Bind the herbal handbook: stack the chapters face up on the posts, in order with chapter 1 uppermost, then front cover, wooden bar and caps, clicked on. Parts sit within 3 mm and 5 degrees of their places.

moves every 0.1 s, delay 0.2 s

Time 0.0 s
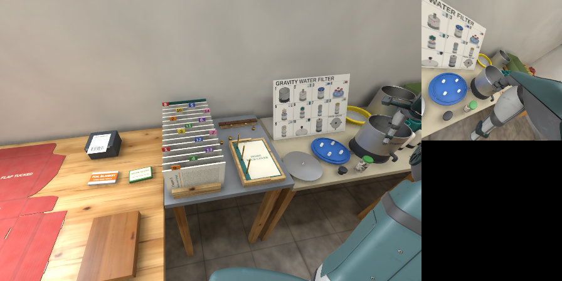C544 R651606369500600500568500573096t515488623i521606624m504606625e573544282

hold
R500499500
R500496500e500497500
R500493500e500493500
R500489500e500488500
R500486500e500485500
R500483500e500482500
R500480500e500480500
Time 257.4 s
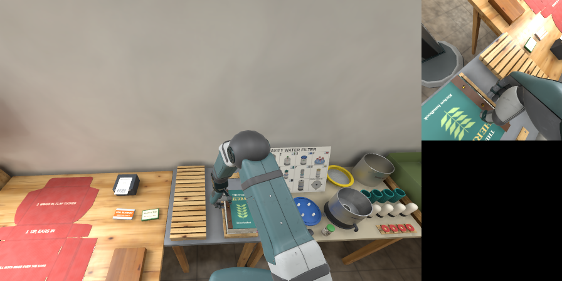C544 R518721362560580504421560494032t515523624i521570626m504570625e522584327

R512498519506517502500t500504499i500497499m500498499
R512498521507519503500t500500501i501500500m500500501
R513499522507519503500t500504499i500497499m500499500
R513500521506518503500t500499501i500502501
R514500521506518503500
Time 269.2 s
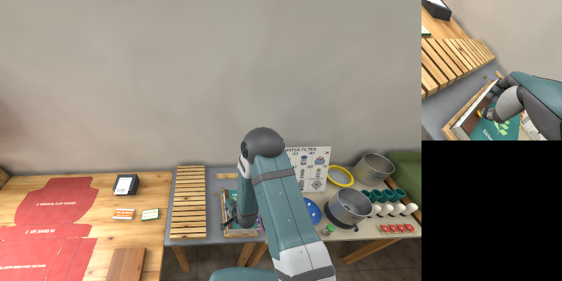C544 R522724350500600499479501598024t515527625i521566625m504566625e530583329

R500512495
R500512499
R500507500
hold
hold
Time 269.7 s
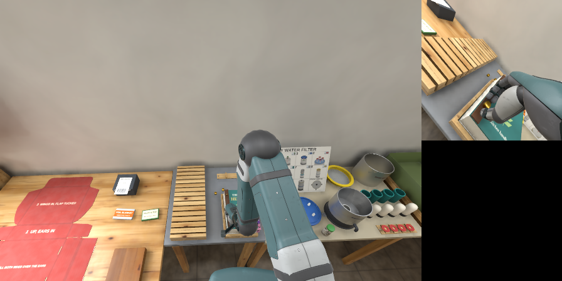C544 R522727345500600500479500598024t515527625i521566625m504566625e529587330

Rt500506500i500495500m500495500
hold
Ri500495500m500495500
Rt500505500i500495500m500495500
Rt500505500i500495500m500495500
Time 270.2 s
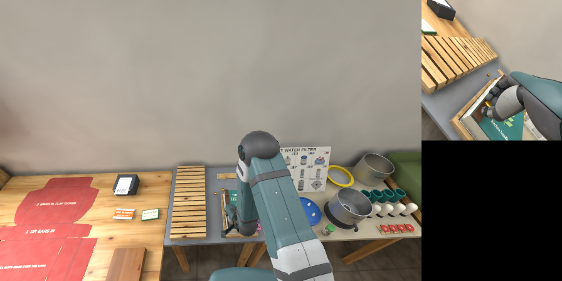C544 R522727345500600500479500598015t515532625i521562625m504562625e529587331

Rt500500499m500495500
Ri500500499m500497500
Rt500508498i500495498m500499499
Rt501514496i499492497m500498498
Rt501513497
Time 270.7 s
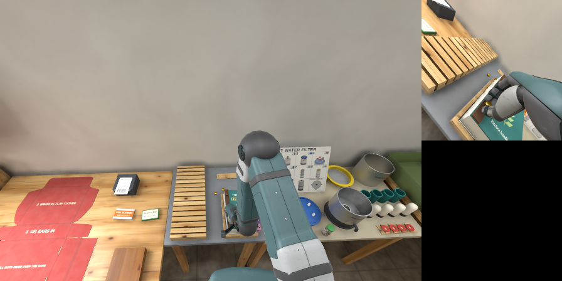C544 R522727346500600500479500598010t515533624i521559625m504557626e529587331

R500498500m501497499
R500497500
R500496500
Rt501513496i500491497m500495498
Rt501514495i500490497m500494497
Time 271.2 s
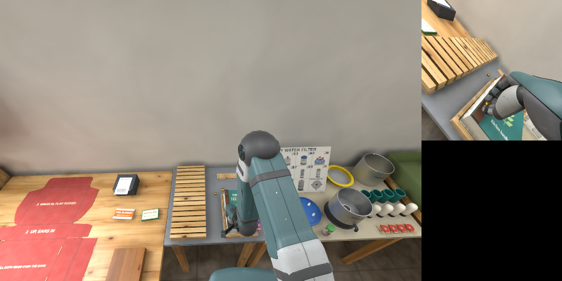C544 R522727345500600500479500598008t515535624i521559625m504558626e529587331

Rt501515495
hold
Rt501508498i499495498m500497499
R500498500t500499500i499500500m500500501
Rt500498500i500502500m500503500
R500498500t500496500i500504500m500505500
R501494500t500491499i500510499m500510499
R501488500
